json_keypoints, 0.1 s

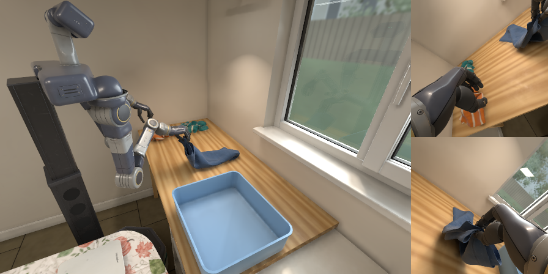R 493 -76 995, 45 -14 -88, 84 -27 47, 0, tips 14 37 124, 22 51 126, 5 51 126, -13 47 122, -28 49 109. L 409 257 1042, 8 -2 -100, -96 26 -9, 26, tips 15 -27 125, 21 -67 125, 4 -67 125, -13 -67 122, -28 -70 109. Base. Camera -101 -907 1542, 60 66 -46, 74 -67 0
{"right": {"points": [439.6, -59.0, 1101.0, 484.7, -73.5, 990.3, 501.5, -78.9, 999.6], "thumb": [13.9, 37.5, 124.4], "index": [21.8, 51.4, 126.0], "middle": [4.6, 51.1, 126.2], "ring": [-12.6, 47.2, 121.9], "little": [-27.9, 49.4, 109.0]}, "left": {"points": [398.9, 260.2, 1161.8, 386.9, 263.2, 1040.3, 430.7, 251.3, 1044.2], "thumb": [15.2, -26.7, 124.6], "index": [20.9, -67.0, 125.1], "middle": [4.3, -67.4, 125.2], "ring": [-12.9, -67.3, 121.8], "little": [-28.0, -69.7, 109.0]}, "base": [0.0, 0.0, 0.000]}

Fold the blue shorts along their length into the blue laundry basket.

{"right": {"points": [426.6, -53.0, 1085.1, 469.8, -67.2, 973.7, 486.8, -72.6, 982.7], "thumb": [18.5, 68.1, 110.0], "index": [18.7, 31.5, 116.6], "middle": [4.9, 41.6, 121.1], "ring": [-12.6, 47.0, 121.8], "little": [-27.8, 49.3, 109.0]}, "left": {"points": [398.9, 260.3, 1161.8, 387.1, 263.2, 1040.3, 430.5, 251.4, 1044.2], "thumb": [15.3, -26.6, 124.6], "index": [21.2, -66.3, 125.1], "middle": [4.3, -67.5, 125.2], "ring": [-12.9, -67.4, 121.7], "little": [-28.0, -69.8, 109.0]}}
